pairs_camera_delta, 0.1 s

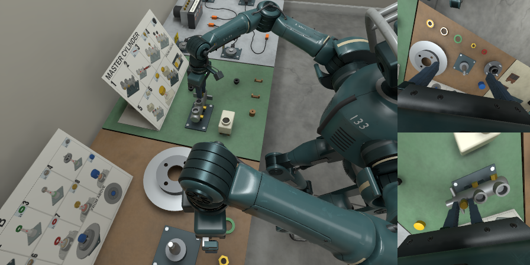R 10 -159 938, 6 55 83, -42 77 -48, 23. L 24 165 470, 6 55 83, -2 83 -55, 110. Base. Camera 1593, -6 -55 -83

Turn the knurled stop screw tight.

R: position x=+0 y=+0 z=+0 rotation rx=+0.9 ry=+8.7 rz=+13.1 grip=-11
